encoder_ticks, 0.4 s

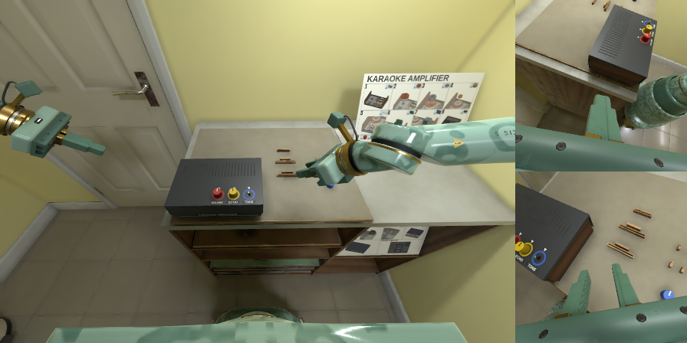R joints 117 54 -122 133 -137 48 40, 452 -133 1005, 46 43 -77, 68 -74 0, 32. L joints 70 74 -56 79 -87 103 -108, 487 403 1050, 13 -70 -71, -98 -18 0, 0. Torso joints 328. Base. Head -1 50. Camera 147 -1 1360, 65 -1 -76, -1 -100 0
3379,2662,663,3563,490,2594,2507,32,2844,2885,1412,2948,1058,3217,816,0,328,0,0,2048,2041,2615

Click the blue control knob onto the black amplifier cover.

3397,2862,647,3417,1048,2511,1707,32,2841,2885,1425,2951,1050,3225,818,0,326,0,0,2048,2039,2615
